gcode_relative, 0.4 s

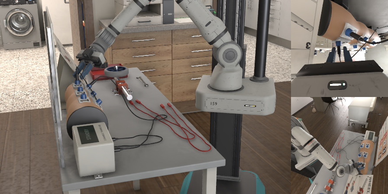R 394 -571 168, 81 -25 -53, 27 96 -4, 24. Base. Camera 1863 97 624, -91 -24 -33, -25 97 -3

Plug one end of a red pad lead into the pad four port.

G91 G1 X-13.7 Y8.4 Z10.8 A-0.2 B1.4 C0.5 S24.2
